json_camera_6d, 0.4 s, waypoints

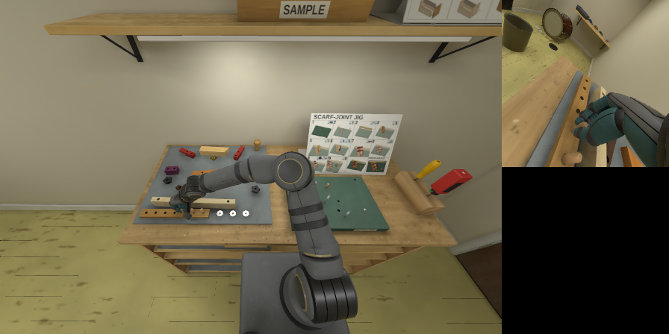R -280 177 687, 0 66 75, -97 -19 17, 1, tips 13 32 104, 21 47 105, 5 45 105. Base. Head 0 49. Camera 1543, 0 -66 -75
{"arm": {"position": [-0.280, 0.177, 0.687], "rotation": [-0.260, 0.722, -0.641, -0.966, -0.192, 0.175], "gripper": 0.001, "thumb": [0.013, 0.032, 0.104], "index": [0.021, 0.047, 0.105], "middle": [0.005, 0.045, 0.105]}, "base": [0.000, 0.000, 0.000], "head": [0.000, 0.849]}

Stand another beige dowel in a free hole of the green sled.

{"arm": {"position": [-0.280, 0.150, 0.657], "rotation": [-0.260, 0.722, -0.641, -0.966, -0.192, 0.174], "gripper": 0.000, "thumb": [0.014, 0.040, 0.101], "index": [0.019, 0.041, 0.103], "middle": [0.005, 0.041, 0.103]}, "base": [0.000, 0.000, 0.000], "head": [0.000, 0.849]}
